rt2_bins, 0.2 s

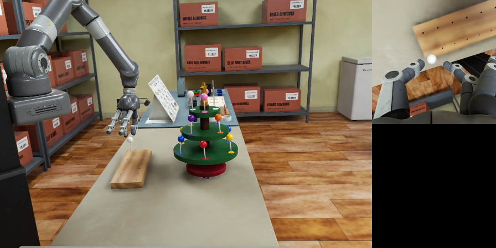R 471 47 126, -17 -9 -98, -88 -44 19, 45, tips 0 -35 176, 30 125 157, 0 33 178, -30 125 157. Base. Camera -308 -1205 580, 65 71 -28, 73 -68 -4

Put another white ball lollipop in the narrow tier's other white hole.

0 128 128 116 128 128 128 196 128 129 128 128 128 128 128 127 128 128 128 128 128 128 128
